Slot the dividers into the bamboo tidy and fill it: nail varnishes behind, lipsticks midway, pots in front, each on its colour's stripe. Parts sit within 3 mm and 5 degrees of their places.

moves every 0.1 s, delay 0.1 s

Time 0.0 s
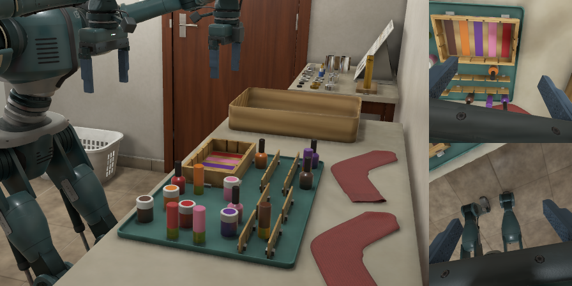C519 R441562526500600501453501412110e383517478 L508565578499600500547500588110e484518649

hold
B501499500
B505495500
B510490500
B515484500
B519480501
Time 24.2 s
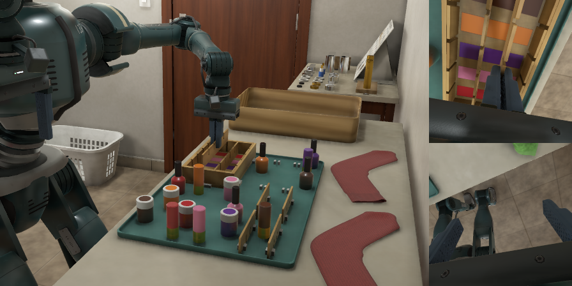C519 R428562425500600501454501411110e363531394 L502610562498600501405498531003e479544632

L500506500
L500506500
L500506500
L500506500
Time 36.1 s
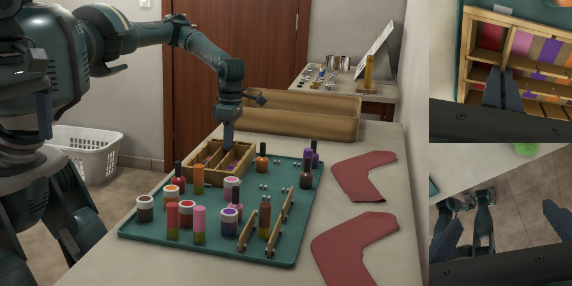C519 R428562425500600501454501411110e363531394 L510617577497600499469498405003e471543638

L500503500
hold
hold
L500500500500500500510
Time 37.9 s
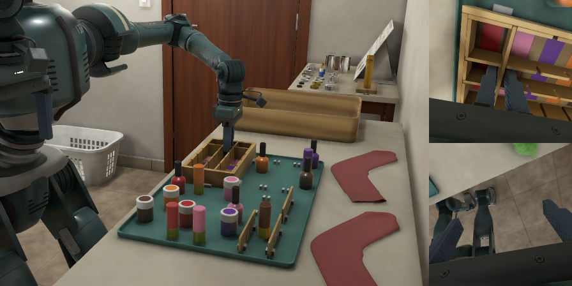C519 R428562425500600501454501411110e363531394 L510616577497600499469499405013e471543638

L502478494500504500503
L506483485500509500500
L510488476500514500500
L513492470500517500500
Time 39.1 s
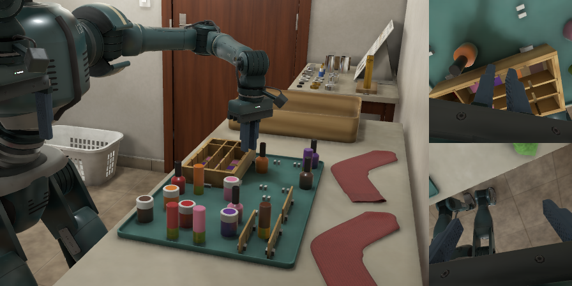C519 R428562425500600501454501411110e363530394 L523607546498600500419498442016e494546616

L513501468500519499500
L513501468500519499500
L514502468500519500500
L514502468500519500500
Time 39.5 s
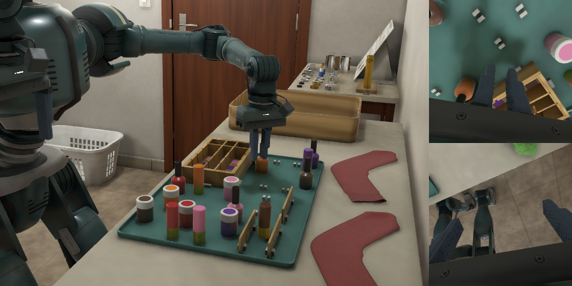C519 R428562425500600501454501411110e363530394 L529607531498600501405498470016e503548600

L513503468499519499500e511499468
L513503468499519499500
L513504468500519499500
L513504468500519499500
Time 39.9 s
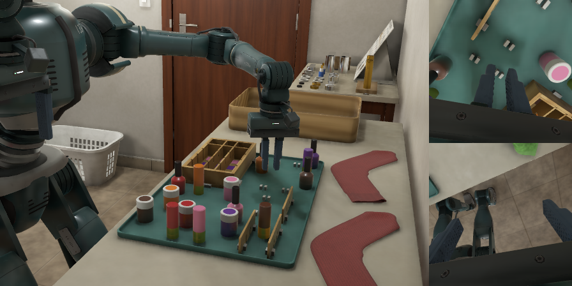C519 R428562425500600501454501411110e363531394 L535609517499600501400499497016e507548586

L513505469500519499500
L512506470500519500500
L511507472500517500500
L509507479500513499500
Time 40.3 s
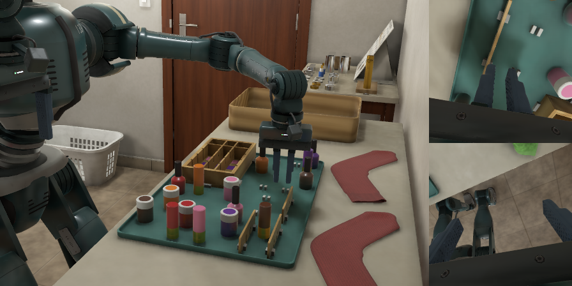C519 R428562425500600501454501411110e363530394 L540611505499600501403498524016e508549571

L506507487500508499500
L503505494
hold
L500500500
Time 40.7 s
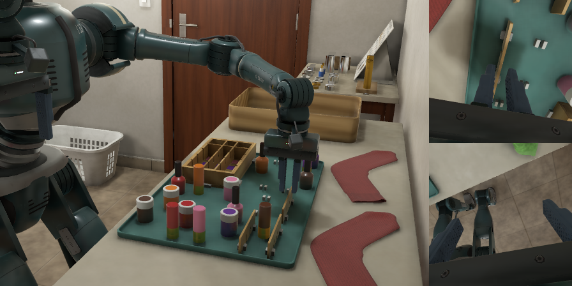C519 R428562425500600501454501411110e363531394 L542613501499600501405499531016e508550567

hold
hold
L500507500
L500515500500501500500
L500519500
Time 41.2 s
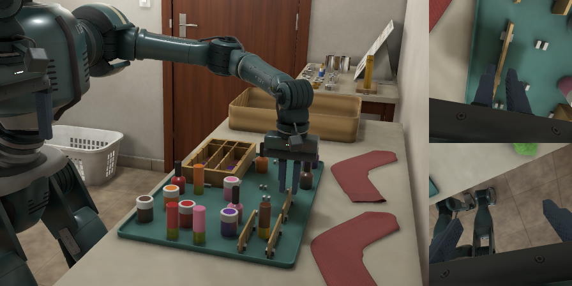C519 R428562425500600501454501411110e363531394 L541616501499600501405499531016e508551567

L500517500500500500484
L500513500
L500507500
L500502500
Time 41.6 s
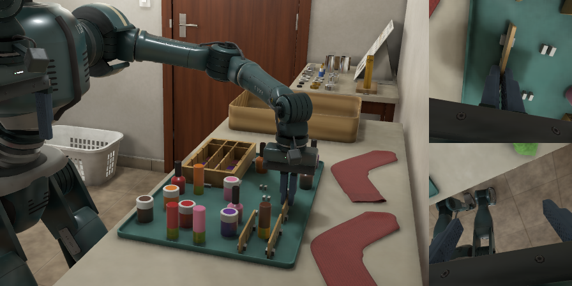C519 R428562425500600501454501411110e363531394 L542621501499600501405499531004e507554566

hold
hold
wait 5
L500495500
L500486500
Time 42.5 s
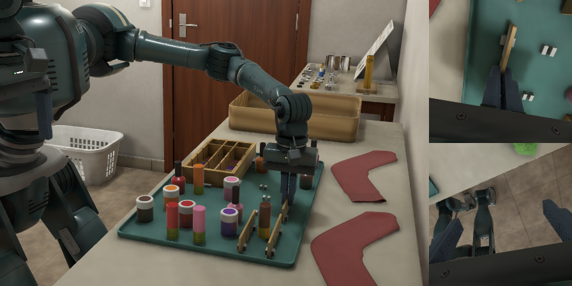C519 R428562425500600501454501411110e363531394 L542621501500600501405499531003e507554566

L500474500
L499468501500499500500
L496472506500496500500
L493479513500492500500
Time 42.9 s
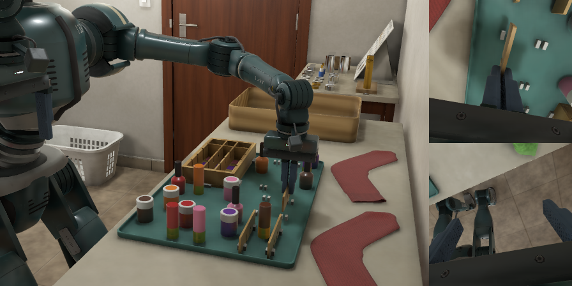C519 R428562425500600501454501411110e363531394 L541610501500600501405499530003e508548569

L490486520500487500500
L488490525500483501500
L486494527500481501500
L486495527500481500500
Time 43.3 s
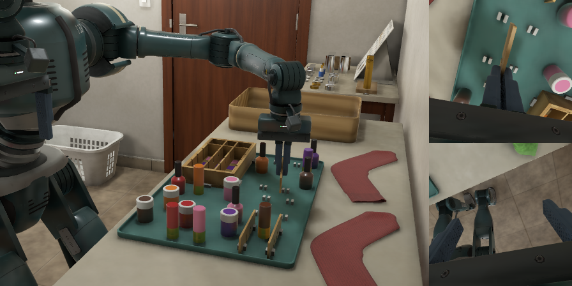C519 R428562425500600501454501411110e363531394 L538605509500600501401500514003e508547577

L485496527500481500500
L485497527500481501500
L485498527500481501500
L486498527500481500500
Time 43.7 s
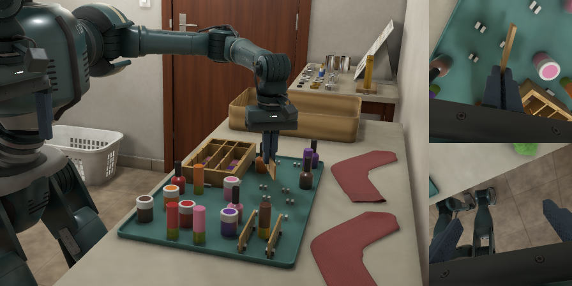C519 R428562425500600501454501411110e363531394 L531603520500600501401500486003e506546590

L486499528500481500500
L486499528500481501500
L486500527500481501500
L485500527501481500500
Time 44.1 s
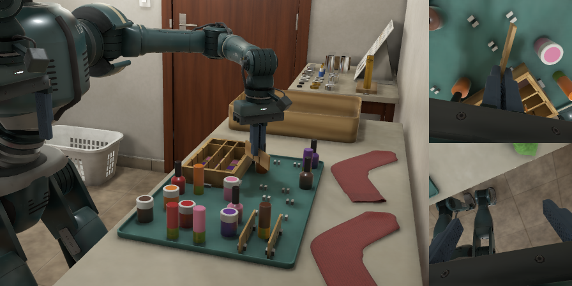C519 R428562425500600501454501411110e363531394 L525603533499600500410499456003e500546605

L485500527501481500500
L486500527500481500500
L486501527500481501500
L486501528500481501500
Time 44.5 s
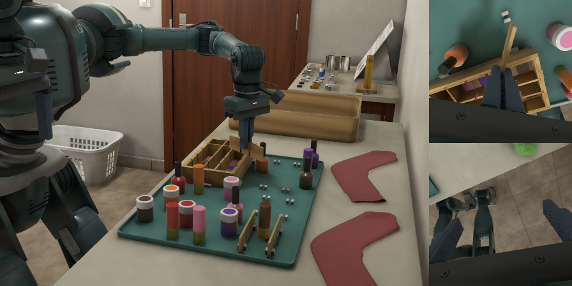C519 R428562425500600501454501411110e363531394 L519603543500600501423500436003e496545614

L486502528500481500500
L486502527500481500500
L485503527500482500500
L486504527500482500500
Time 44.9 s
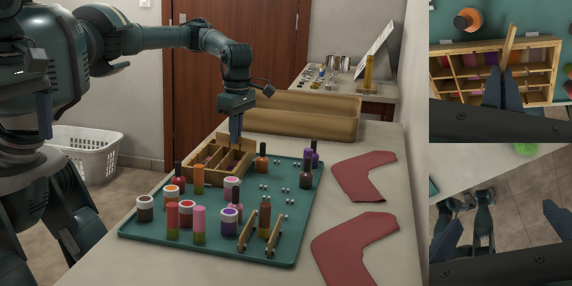C519 R428562425500600501454501411110e363531394 L513603556499600501447500415003e485545627

L487505525500483500500
L489506521500486501500
L493509513501491501500
L497511506501496500500
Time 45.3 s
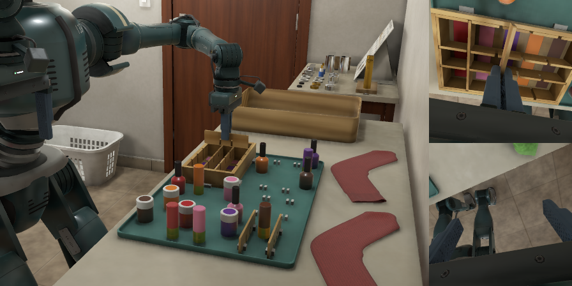C519 R428562425500600501454501411110e363531394 L507606565499600500467500406003e477544634

L500508502
L500503501
hold
hold
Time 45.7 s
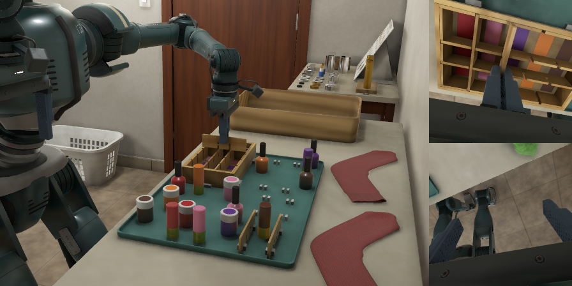C519 R428562425500600501454501411110e363531394 L507608566499600501469501405003e477544634

hold
L499501499
L499502499
L499502499
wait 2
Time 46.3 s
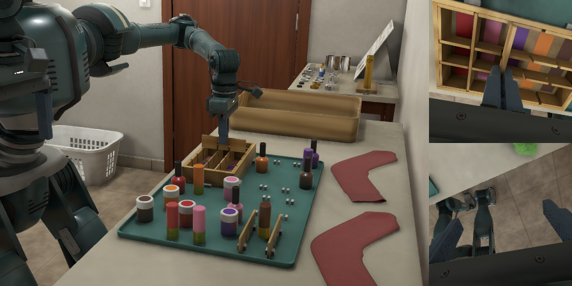C519 R428562425500600501454501411110e363531394 L507609566499600501468501405003e477544634

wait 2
L500500501499500500500
hold
L500500501
L500501500
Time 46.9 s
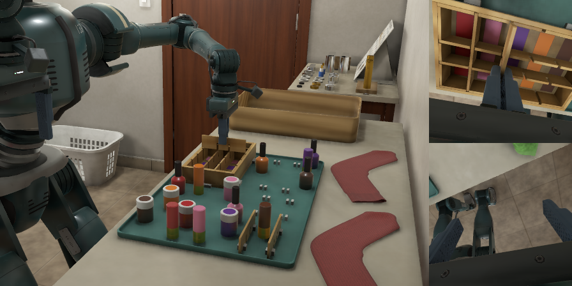C519 R428562425500600501454501411110e363531394 L507609566499600500469500405003e477544634

L501504500
L500506500
L500506500
L500506500
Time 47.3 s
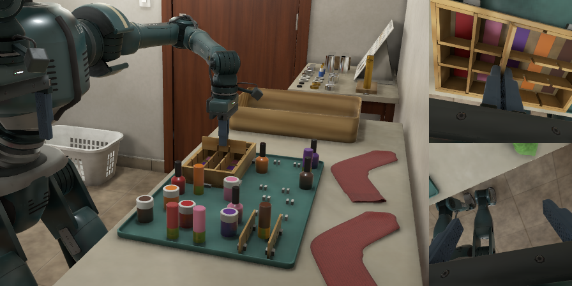C519 R428562425500600501454501411110e363531394 L507610566499600500468500405003e477544634

L500506500
L500506500
L500506500
L500506500
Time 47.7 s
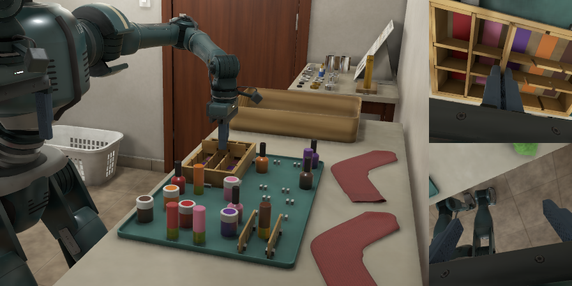C519 R428562425500600501454501411110e363531394 L507613566499600500468500405003e477545634

L500506500
L500506500
L500506500
L500506500
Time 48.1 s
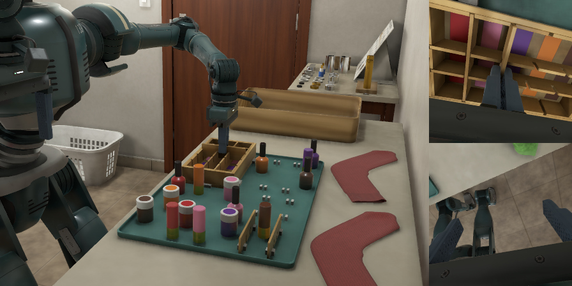C519 R428562425500600501454501411110e363531394 L507615566499600500468500405003e477545633

L500506500
L500506500
L500505500
L500503500
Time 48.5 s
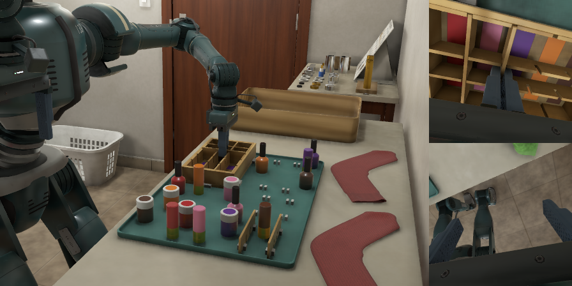C519 R428562425500600501454501411110e363531394 L507618566499600500468500405003e478546633

hold
L500501500
hold
L500500500500500500510
hold
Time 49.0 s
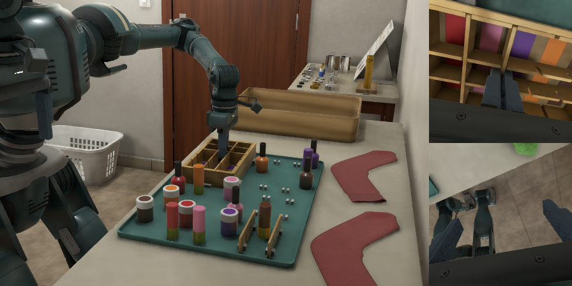C519 R428562425500600501454501411110e363531394 L507619566499600500468500405005e478546633

hold
hold
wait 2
L500493500
L500485500
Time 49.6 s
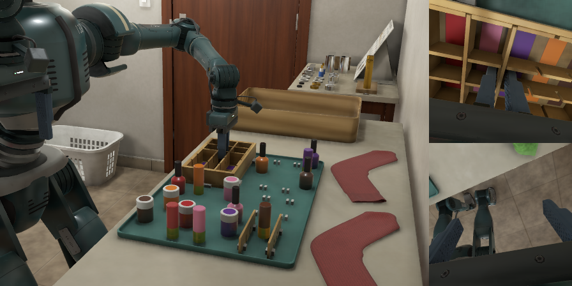C519 R428562425500600501454501411110e363531394 L507618566499600500468500405013e478545633

L501478497500501500500
L501476492500503500503
L501479479500509500500e516497488
L502483466500515500500
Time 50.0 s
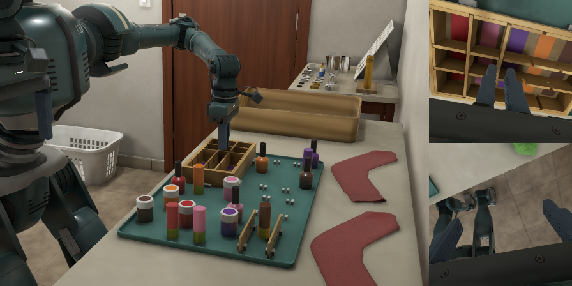C519 R428562425500600501454501411110e363531394 L507611565499600500467500406014e478545633

L504487458500518500500
L504490456500519500500
L503492455500519500500
L503493455499519500500
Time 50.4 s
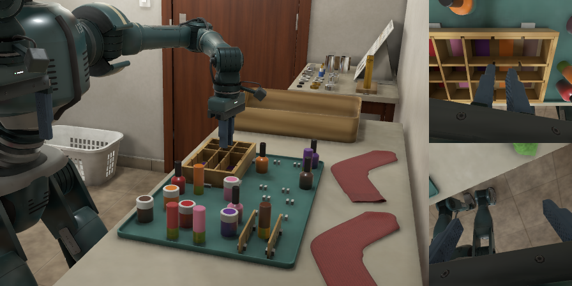C519 R428562425500600501454501411110e363530394 L508605549499600501445500416016e490545622

L503494455499519500500e525498460
L503495456500519500500
L503495456500520500500
L503496455500520500500
